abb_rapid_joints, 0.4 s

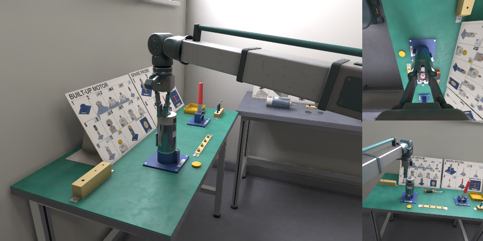R joints 20 96 173 173 0 -95 68, 805 -271 211, 0 0 -100, 100 3 0, 8. Torso joints 651. Base. Camera 452 498 500, 33 -88 -35, -93 -35 2
MoveAbsJ [19.7,95.5,172.7,172.7,-0.1,-95.4,68.5], vmax, fine, tool0;
g_MoveTo 8.5;
Set_torso [650.9];
Set_base [0.0,0.0,0.0];

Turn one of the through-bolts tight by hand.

MoveAbsJ [19.7,95.5,175.7,175.7,0.3,-95.1,108.6], vmax, fine, tool0;
g_MoveTo 12.6;
